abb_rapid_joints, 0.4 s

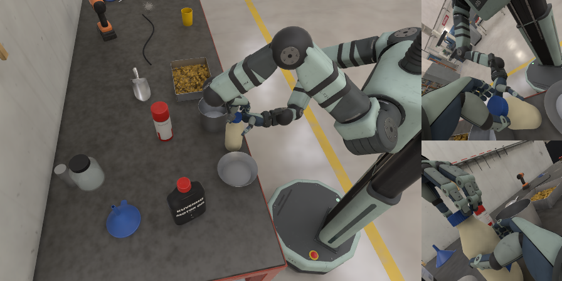R joints 60 5 58 88 -55 36 -38, 452 192 100, 18 98 -9, 98 -18 2, 59, tips 18 1 105, 22 73 105, 4 73 105, -10 71 102. L joints 131 5 -22 93 -66 -45 -84, 445 198 179, 0 1 -100, 34 94 1, 55, tips 13 -5 104, 18 -73 106, 3 -73 106, -11 -73 102. Torso joints 787. Camera 161 775 910, 34 -48 -81, -83 -56 -1
T_ROB_R: MoveAbsJ [59.9,4.9,58.1,88.2,-54.6,36.2,-38.0], vmax, fine, tool0;
T_ROB_R: g_MoveTo 59.1;
T_ROB_R: Set_thumb [17.9,1.0,104.8];
T_ROB_R: Set_index [21.6,72.7,105.4];
T_ROB_R: Set_middle [4.1,72.5,104.6];
T_ROB_R: Set_ring [-9.6,71.1,101.8];
T_ROB_L: MoveAbsJ [131.2,4.8,-22.2,92.9,-66.3,-45.4,-83.6], vmax, fine, tool0;
T_ROB_L: g_MoveTo 54.7;
T_ROB_L: Set_thumb [12.6,-5.4,104.3];
T_ROB_L: Set_index [17.6,-72.7,105.7];
T_ROB_L: Set_middle [3.0,-72.7,105.5];
T_ROB_L: Set_ring [-10.7,-72.6,102.3];
Set_torso [786.6];

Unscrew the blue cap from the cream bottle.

T_ROB_R: MoveAbsJ [59.4,4.9,58.1,87.6,-53.2,36.4,-37.0], vmax, fine, tool0;
T_ROB_R: g_MoveTo 44.1;
T_ROB_R: Set_thumb [18.9,62.7,79.9];
T_ROB_R: Set_index [16.9,36.0,95.2];
T_ROB_R: Set_middle [3.4,52.9,100.3];
T_ROB_R: Set_ring [-10.4,62.2,101.2];
T_ROB_L: MoveAbsJ [130.2,5.6,-21.9,91.2,-66.3,-46.2,-83.4], vmax, fine, tool0;
T_ROB_L: Set_thumb [12.6,-5.7,104.3];
T_ROB_L: Set_index [17.5,-72.6,105.7];
T_ROB_L: Set_middle [3.0,-72.4,105.5];
T_ROB_L: Set_ring [-10.6,-72.5,102.3];
Set_torso [785.7];
